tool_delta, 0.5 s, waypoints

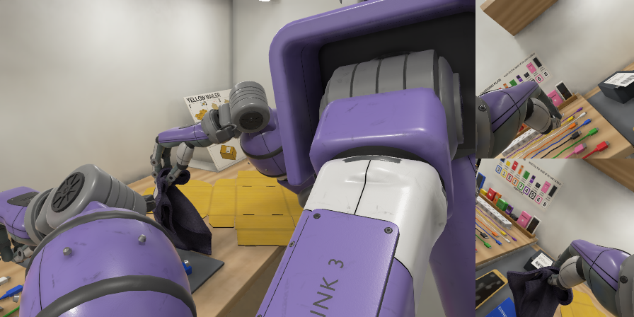R -140 245 685, -32 94 11, -89 -34 30, 0, tips 16 42 125, 21 58 126, 4 56 125, -13 49 121. L -293 259 439, -46 85 26, 73 53 -42, 0, tips 15 -41 123, 21 -51 125, 4 -49 125, -12 -51 122. Base. Camera 1214, 0 28 96, 100 0 0

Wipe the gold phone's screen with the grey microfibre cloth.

R611503531499503494499t505541476i499474487m501487494r500500500 L500500500500500500500t501496499i500503499m500500499r500499500 B500500500
